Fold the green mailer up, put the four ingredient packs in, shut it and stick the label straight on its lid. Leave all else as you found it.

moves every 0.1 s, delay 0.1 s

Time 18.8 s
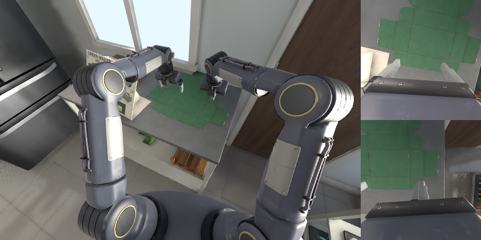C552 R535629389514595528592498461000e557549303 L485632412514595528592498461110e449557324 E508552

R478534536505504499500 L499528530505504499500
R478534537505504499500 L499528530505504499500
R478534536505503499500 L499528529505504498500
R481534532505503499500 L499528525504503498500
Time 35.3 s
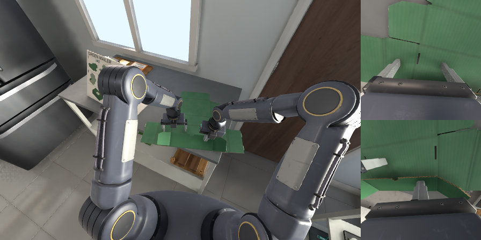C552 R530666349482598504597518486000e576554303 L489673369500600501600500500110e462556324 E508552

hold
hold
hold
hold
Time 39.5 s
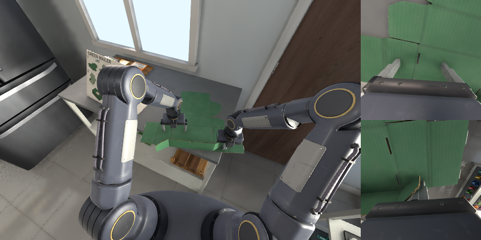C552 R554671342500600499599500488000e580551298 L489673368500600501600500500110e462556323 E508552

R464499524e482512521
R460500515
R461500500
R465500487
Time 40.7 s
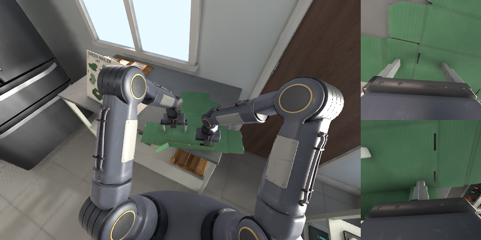C552 R530671344500600500599500488000e565553306 L489673368500600501600500500110e462556323 E508552

R518496537
R521494539
R530494531
R540495523
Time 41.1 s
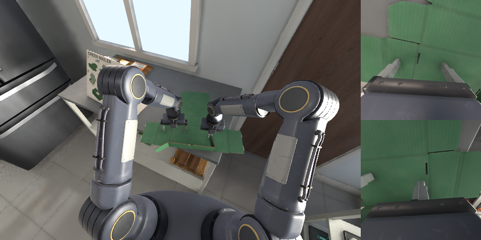C552 R538670359500600499599500488000e569558310 L489673368500600501600500500110e462556323 E508552

R544497520e525511499
R543498523
R541500529
R537501532
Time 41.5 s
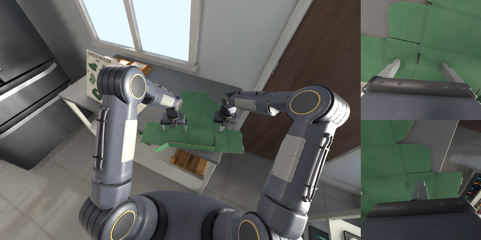C552 R558669370500600499599500488000e580564310 L489673368500600501600500500110e462556323 E508552

R530506528
R522509521
R511507511
R503502503
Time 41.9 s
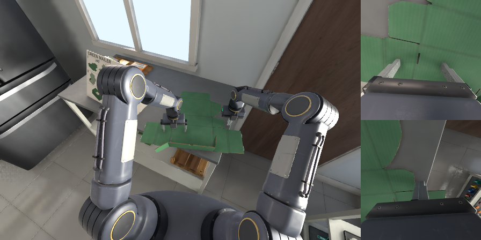C552 R568671379500600499599500488000e582571314 L489673368500600501600500500110e462556323 E508552

hold
hold
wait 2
R498499500
hold
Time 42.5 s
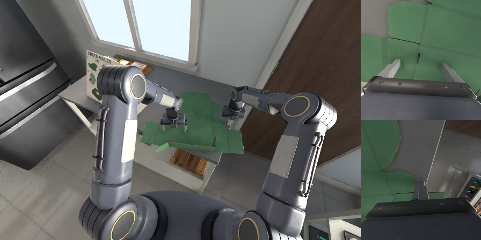C552 R568672380500600500599500488000e582572314 L489673368500600501600500500110e462556323 E508552

hold
hold
R498504499
R497507499
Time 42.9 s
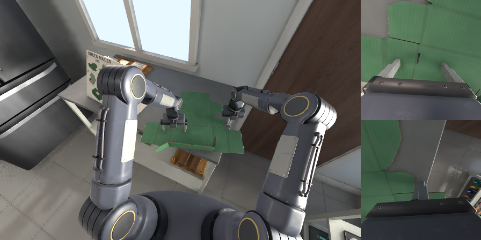C552 R568672380500600500599500488000e582572314 L489673368500600501600500500110e462556323 E508552

R496506500
R495502500
R494499500
R494498500
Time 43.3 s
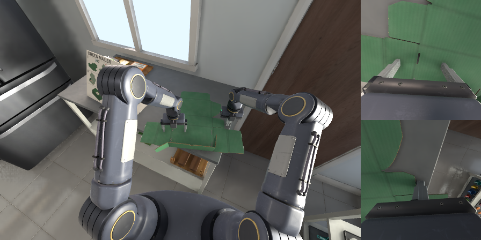C552 R566674380500600500599500488000e581573315 L489673368500600501600500500110e462556323 E508552

R496497500
R497494500500500501500
R496491500501500505500
R494488500502500510500
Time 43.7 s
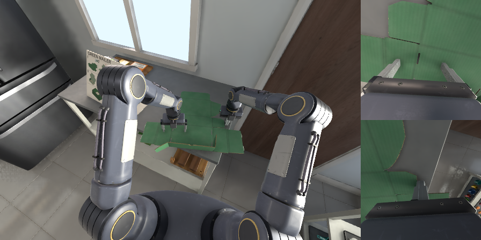C552 R565672380500600499599500488000e580573315 L489673368500600501600500500110e462556323 E508552

R492486500502500514500
R489483501502500517500
R484483501502500518500
R480485502502500516500
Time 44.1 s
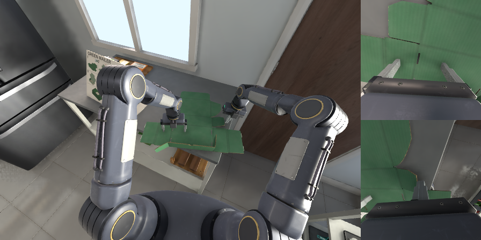C552 R562666381477597503597523488000e590573311 L489673368500600501600500500110e461556323 E508552

R473487502502499512500
R466489503501499508500
R460494503500499502500
R461500504499500497500
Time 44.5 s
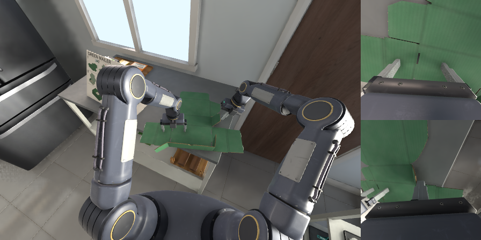C552 R553661382466594504593534489000e591572310 L488673368500600501600500500110e461556324 E508552

R466502504499500492500
R469508503499500489500
R473513502499500488500e468503515
R478517502499500487500
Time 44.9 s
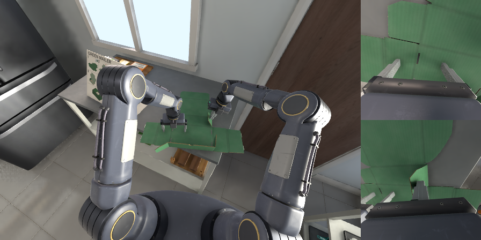C552 R540663383478598502597522488000e579571315 L489673368500600501600500500110e462556323 E508552

R485519501499500488500
R489518500499500490500
R495511500499500494500
hold
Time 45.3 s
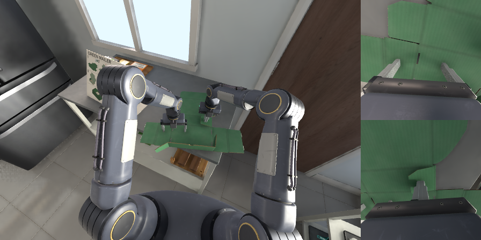C552 R534671384494600500599506488000e567574320 L489673368500600501600500500110e462556323 E508552

hold
hold
hold
R500497498
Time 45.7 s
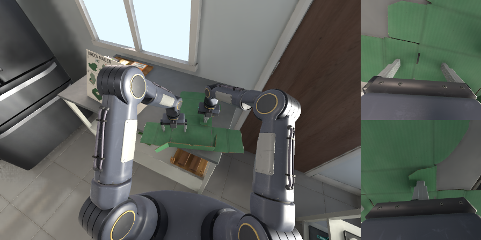C552 R534671384495600500599505488000e566575321 L489673368500600501600500500110e462556323 E508552

R499484491500500499500
R497471481500500497500
R496473471500500496500
R495485464499500497500
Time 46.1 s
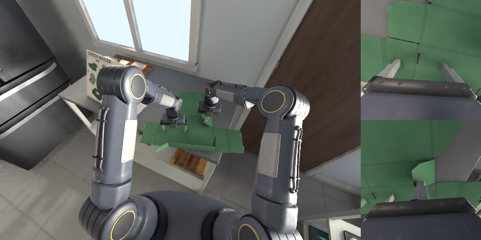C552 R533663379497600501599503488000e566569318 L489673368500600501600500500110e462556323 E508552

R495500463499500498500
R496509468
R498509480
hold
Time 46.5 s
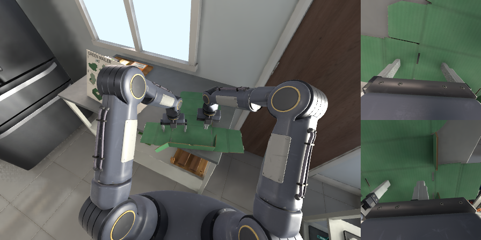C552 R532664365500600500599500488000e566560312 L489673368500600501600500500110e462556323 E508552

hold
hold
hold
hold
